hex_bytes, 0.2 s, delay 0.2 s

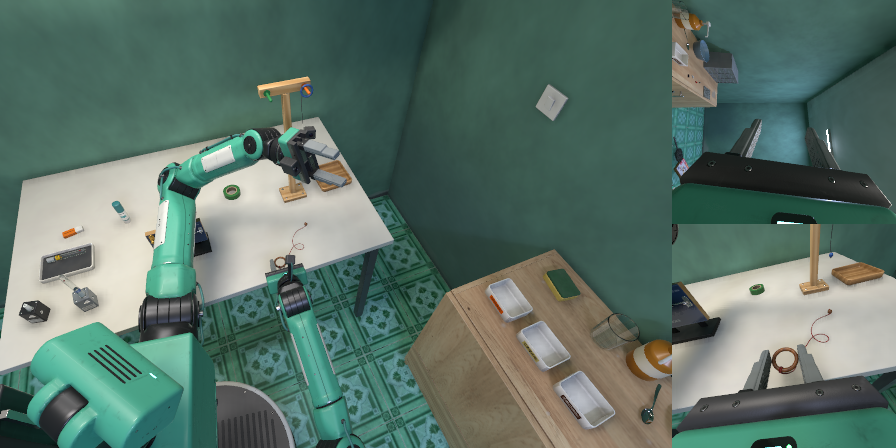R -131 954 575, -30 44 85, 94 0 33, 39. L 21 500 521, 79 -22 -57, -24 -97 3, 65. Camera 1025, 3 79 61, 100 -4 0

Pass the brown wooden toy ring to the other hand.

8488067CE80083A800BBC80080080080080080069B
